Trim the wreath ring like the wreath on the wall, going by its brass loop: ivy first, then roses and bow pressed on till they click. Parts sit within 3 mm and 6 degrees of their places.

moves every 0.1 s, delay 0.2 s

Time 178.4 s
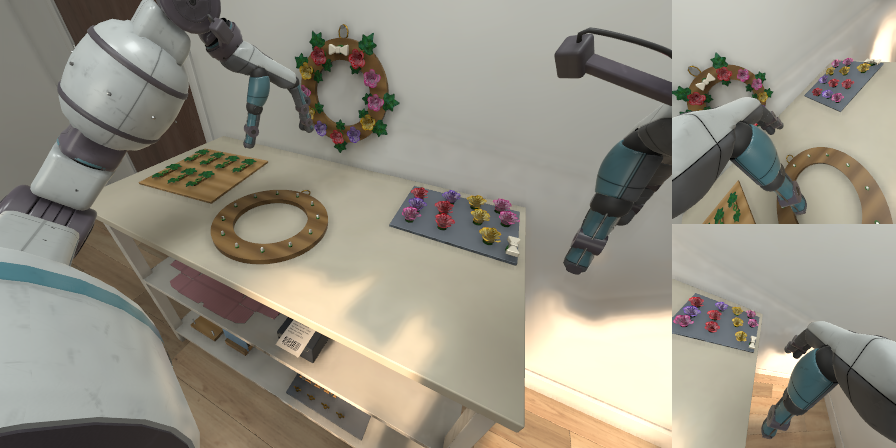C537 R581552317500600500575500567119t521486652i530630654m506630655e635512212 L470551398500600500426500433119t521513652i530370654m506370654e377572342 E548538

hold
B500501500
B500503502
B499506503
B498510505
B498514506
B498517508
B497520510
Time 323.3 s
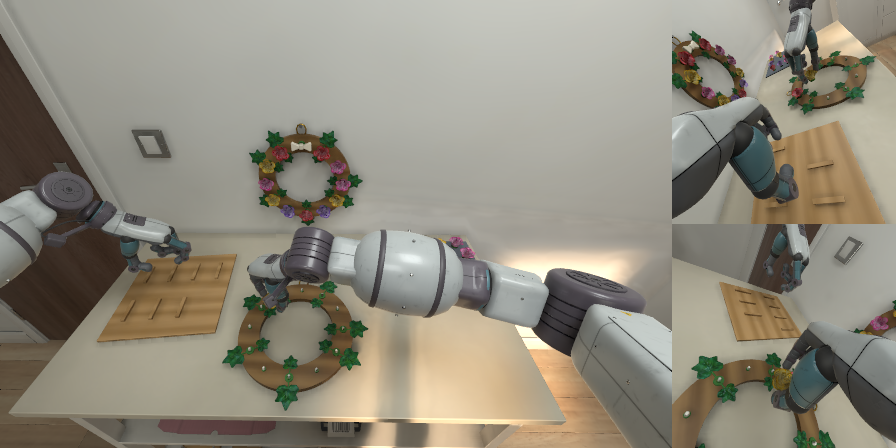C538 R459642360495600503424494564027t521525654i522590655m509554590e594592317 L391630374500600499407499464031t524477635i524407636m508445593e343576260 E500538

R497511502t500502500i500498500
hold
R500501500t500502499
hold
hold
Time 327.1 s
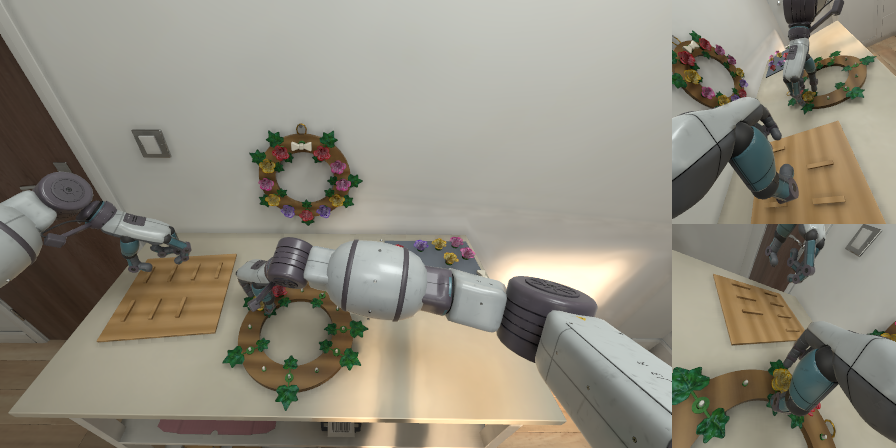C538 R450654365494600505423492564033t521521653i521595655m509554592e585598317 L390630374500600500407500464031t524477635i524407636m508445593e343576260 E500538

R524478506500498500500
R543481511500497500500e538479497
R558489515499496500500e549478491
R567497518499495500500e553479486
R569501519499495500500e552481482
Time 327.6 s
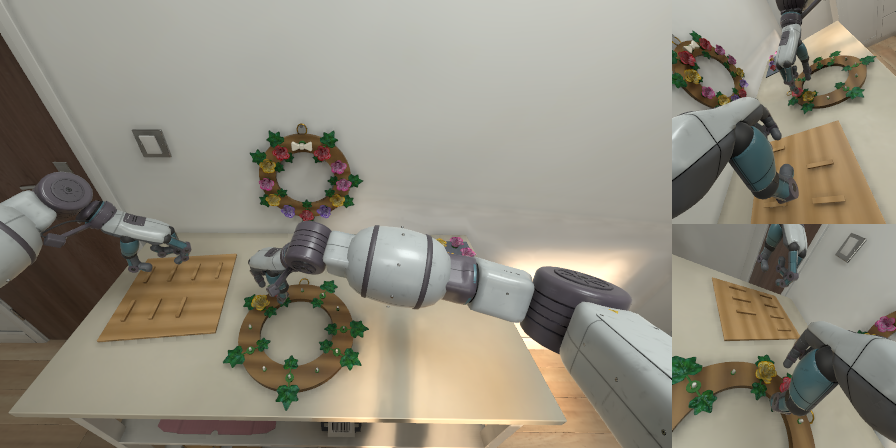C538 R462645368494600505421492561033t522521653i521595655m509554592e594593317 L391630374500600500407500464031t524477635i524407636m508445593e344576260 E500538

R569501518500495500500e549481480
R569501518499495499500
R569500518499495499500
R568500518499496500500
R568501518500496500500e534486478
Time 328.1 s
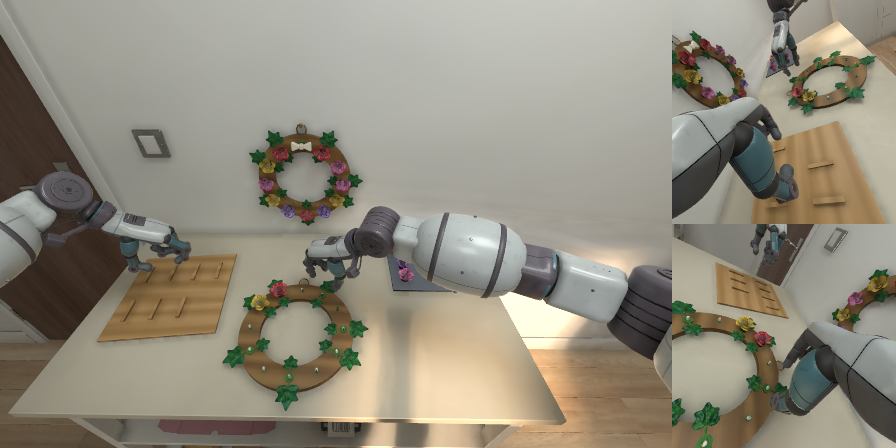C538 R496645377494600503416493554033t522521653i521595655m509554592e619583309 L390630374500600500407500464031t524477635i524407636m508445593e343576260 E500538

R568501518500496500500e530487479
R568500519500495500500e526489480
R568501518499495500500e522493481
R564502517499496499500e517496483
R557502515500496499500e513498486
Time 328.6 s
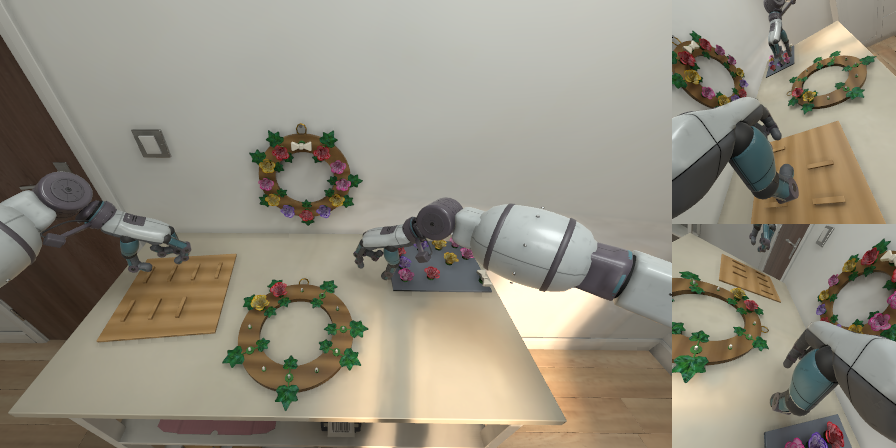C538 R531645387493600503412492547033t522521653i521595655m509554592e636576297 L390630374500600500407500464031t524477635i524407636m508445593e343576260 E500538

R544503512e508499491
R529506508500498499500e504501495
R515506504e501501498
hold
R501501501500500500500
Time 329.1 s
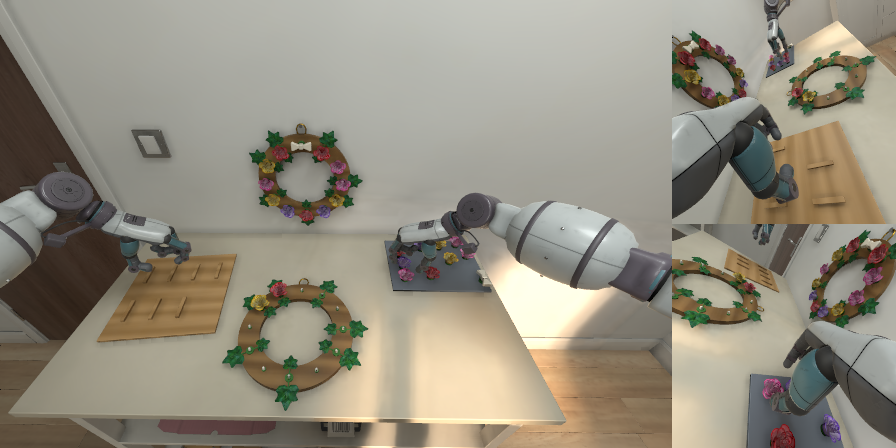C538 R553647393493600502410493542033t522521653i521595655m509554592e642575291 L390630374500600500407500464031t524477635i524407636m508445593e343576260 E500538

hold
hold
R500504499t500502500i501497500
R500510498500501499500i501496499
R500517498499502499500m500500499
